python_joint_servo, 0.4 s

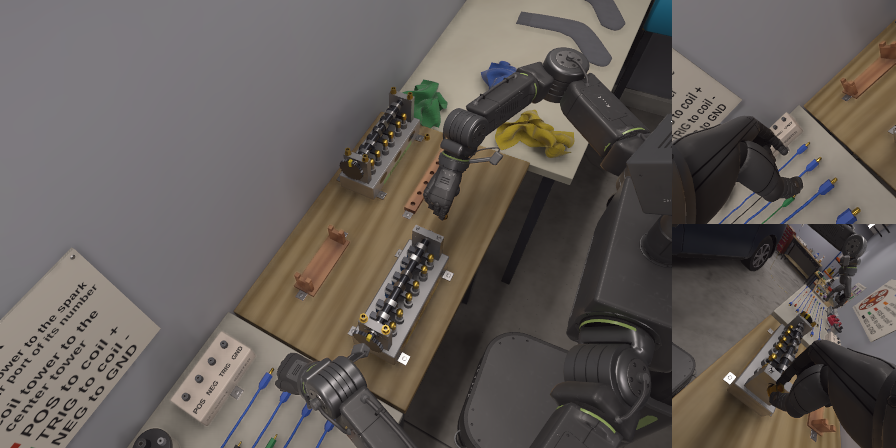R joints 94 48 -86 116 107 -60 -20, 426 -65 183, 0 -1 -100, 8 100 -1, 3, tips 13 28 104, 13 48 105, 6 38 53, -8 35 47, -18 35 43. L joints 129 78 -121 103 87 -60 20, 523 400 210, 1 0 -100, -100 10 -1, 20, tips 13 -17 104, 13 -62 105, 6 -36 62, -9 -34 56, -18 -33 50. Torso joints 693. Base. Camera 275 560 1108, 33 -45 -83, -88 -46 -10
right.servo_j([1.645, 0.845, -1.499, 2.031, 1.875, -1.054, -0.349])
right.gripper.move(0.003)
right.move_thumb(0.013, 0.028, 0.104)
right.move_index(0.013, 0.048, 0.105)
right.move_middle(0.006, 0.038, 0.053)
right.move_ring(-0.008, 0.035, 0.047)
right.move_little(-0.018, 0.035, 0.043)
left.servo_j([2.256, 1.370, -2.119, 1.794, 1.515, -1.043, 0.346])
left.gripper.move(0.020)
left.move_thumb(0.013, -0.017, 0.104)
left.move_index(0.013, -0.062, 0.105)
left.move_middle(0.006, -0.036, 0.062)
left.move_ring(-0.009, -0.034, 0.056)
left.move_little(-0.018, -0.033, 0.050)
torso.move(0.693)
base.move(0.000, 0.000, 0.000)

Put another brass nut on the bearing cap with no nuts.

right.servo_j([1.661, 0.731, -1.519, 2.022, 1.821, -1.012, -0.240])
right.gripper.move(0.000)
right.move_thumb(0.014, 0.041, 0.099)
right.move_index(0.015, 0.036, 0.101)
right.move_middle(0.006, 0.037, 0.053)
right.move_ring(-0.009, 0.036, 0.046)
left.servo_j([2.259, 1.369, -2.116, 1.793, 1.517, -1.048, 0.346])
left.move_thumb(0.013, -0.016, 0.104)
left.move_middle(0.006, -0.037, 0.061)
left.move_ring(-0.009, -0.034, 0.055)
left.move_little(-0.018, -0.032, 0.050)
torso.move(0.691)
